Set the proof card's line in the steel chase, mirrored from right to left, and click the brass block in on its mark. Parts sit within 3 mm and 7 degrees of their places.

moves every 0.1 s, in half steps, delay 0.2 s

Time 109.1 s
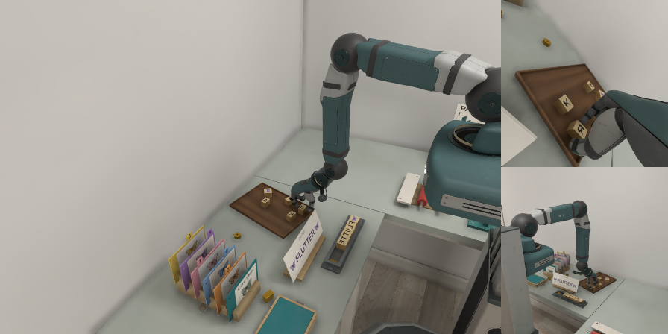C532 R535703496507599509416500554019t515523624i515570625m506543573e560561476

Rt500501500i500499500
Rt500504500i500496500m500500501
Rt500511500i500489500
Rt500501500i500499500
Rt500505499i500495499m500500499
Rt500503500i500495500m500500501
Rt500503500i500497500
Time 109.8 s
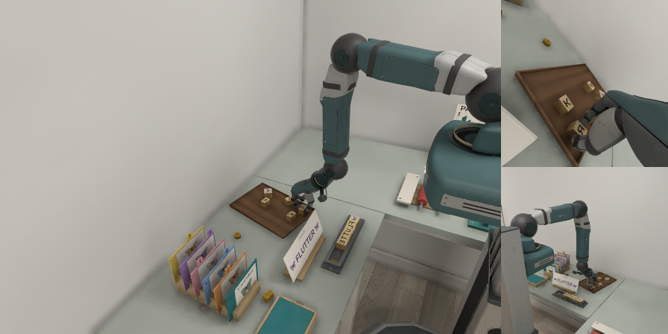C532 R535703496506599509416500554010t515529624i515565625m506544574e560562476

Rt500499500i500501500
Rt501503499i501497499m500500498
Rt501507498i501492498m500500497
Rt501508498i501491497m500500497
R500498500t500510497i501491497m500500497
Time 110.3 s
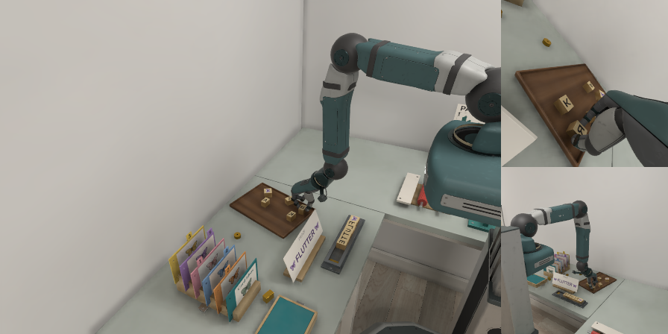C532 R535702496506599509416500554008t515530624i516562625m506544574e560562476

R503484500497504500500m500500497
R504466502493510501500i501492498m500500497
R511458503477528502500t501509498m500500497
R521460505463548501500m500500497
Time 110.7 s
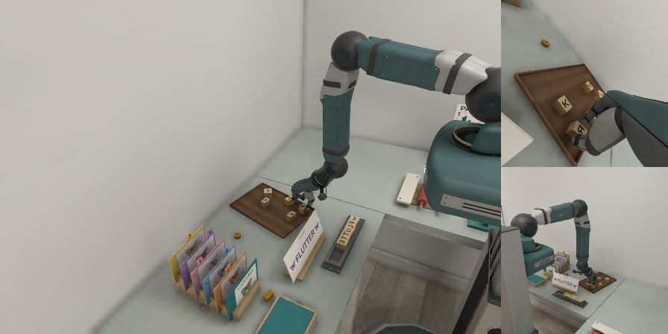C532 R535700496507599508417501556006t515531624i516561625m506544570e560560476

R531468507452568498500
R536478508448580496500m500500497
R541488506448588493500
R541496504451590490500m500500497
